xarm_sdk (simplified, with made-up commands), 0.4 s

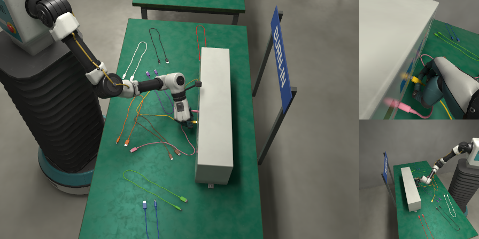R 233 -680 33, 21 -33 -92, -83 -56 1, 1, tips 19 34 106, 19 54 108, 7 46 62, -10 43 56, -22 42 51. Base. Camera -530 -1156 1344, 47 34 -82, 62 -79 3
arm.set_servo_cartesian([233.3, -679.6, 33.3, 179.6, -23.3, -56.1])
arm.set_gripper_position(12)
arm.move_thumb(18.6, 33.5, 106.3)
arm.move_index(18.9, 54.2, 107.8)
arm.move_middle(6.6, 45.6, 62.3)
arm.move_ring(-9.9, 43.5, 56.1)
arm.move_little(-21.9, 42.3, 50.8)
base.move(0.0, 0.0, 0.0)

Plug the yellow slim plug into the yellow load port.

arm.set_servo_cartesian([232.8, -676.9, 33.2, 179.3, -23.8, -54.3])
arm.set_gripper_position(0)
arm.move_thumb(20.7, 55.9, 91.2)
arm.move_index(24.8, 30.1, 87.6)
arm.move_middle(6.6, 45.6, 61.6)
arm.move_ring(-10.0, 43.5, 56.1)
arm.move_little(-21.5, 42.4, 50.9)
base.move(0.0, -0.1, 0.0)
